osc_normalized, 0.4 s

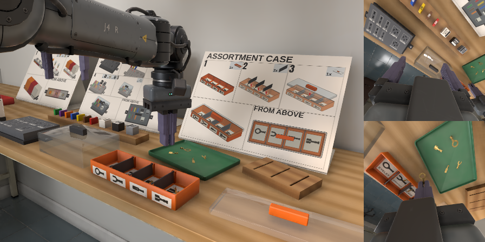R 367 -249 77, 1 0 -100, 80 -60 0, 4. L 419 100 193, 0 0 -100, 34 -94 0, 94. Base. Camera -142 -516 281, 88 40 -27, 42 -91 2

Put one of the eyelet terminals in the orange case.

[-0.241, 0.439, -0.006, 0.000, 0.004, -0.455, 0.99, 0.000, 0.000, 0.000, 0.000, 0.000, 0.000, -1.00, 0.000, 0.000, 0.000]
